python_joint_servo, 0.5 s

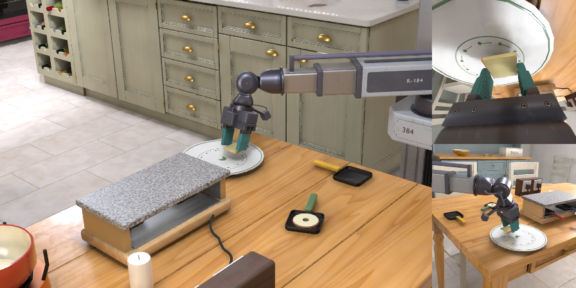R joints 46 90 78 14 -76 -47, 506 -409 817, 34 0 -94, 1 100 0, 48. Torso joints 519. Base. Camera 1756 731 1568, -66 -64 -41, -68 73 -4
arm.servo_j([0.803, 0.090, 0.078, 0.251, -1.335, -0.825])
arm.gripper.move(0.048)
torso.move(0.519)
base.move(0.000, 0.000, 0.000)

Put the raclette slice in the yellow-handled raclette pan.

arm.servo_j([0.802, 0.089, 0.078, 0.251, -1.334, -0.824])
base.move(0.000, 0.060, 0.000)
